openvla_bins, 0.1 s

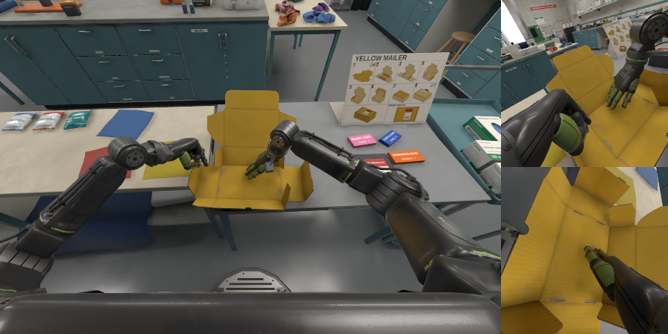R 79 41 704, 39 65 65, -83 -7 56, 30, tips 55 104 74, 27 144 96, 3 153 102, -18 142 101, -39 120 89. L -150 -11 613, 44 55 71, -36 83 -42, 0, tips 21 -44 80, 18 -48 124, 6 -44 74, -10 -40 66, -23 -39 60. Base. Head 0 54. Camera 1429, 0 -59 -81

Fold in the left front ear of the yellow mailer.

128 128 128 128 128 128 70 128 128 128 128 128 128 128 128 128 128 128 128 128 128 128 127 130 126 133 130 133 0 128 128 128 128 128 128 128 128 128 128 128 128 128 128 128 128 128 128 128 128
